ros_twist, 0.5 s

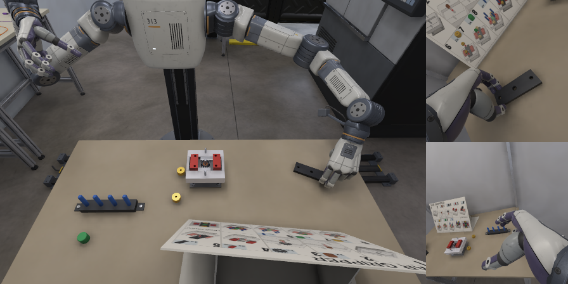R 425 -235 317, 23 76 -60, 96 -26 4, 90, tips 15 -7 124, 24 97 126, 6 100 125, -10 40 67, -22 39 60. L 600 532 18, 0 0 -100, -87 49 0, 32, tips 15 -23 124, 24 -70 125, 6 -70 125, -10 -40 62, -21 -40 56. Camera 980 152 607, -67 2 -74, 2 100 1

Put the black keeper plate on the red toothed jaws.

right_twist: {linear: {x: -0.016, y: 0.083, z: -0.022}, angular: {x: 0.65, y: 0.74, z: 0.21}}
right_gripper: {position: 0.048}
right_thumb: {thumb_x: 0.000, thumb_y: 0.034, thumb_z: 0.001}
right_index: {index_x: 0.000, index_y: -0.030, index_z: 0.000}
right_middle: {middle_x: 0.000, middle_y: -0.034, middle_z: 0.000}
right_ring: {ring_x: 0.000, ring_y: 0.000, ring_z: 0.000}
right_little: {little_x: 0.000, little_y: 0.000, little_z: 0.000}
left_twist: {linear: {x: 0.010, y: -0.147, z: 0.120}, angular: {x: -0.02, y: 0.02, z: -0.49}}
left_gripper: {position: 0.017}
left_thumb: {thumb_x: 0.000, thumb_y: 0.000, thumb_z: 0.000}
left_index: {index_x: 0.000, index_y: 0.000, index_z: 0.000}
left_middle: {middle_x: 0.000, middle_y: 0.000, middle_z: 0.000}
left_ring: {ring_x: 0.000, ring_y: -0.002, ring_z: -0.006}
left_little: {little_x: -0.001, little_y: 0.000, little_z: -0.005}
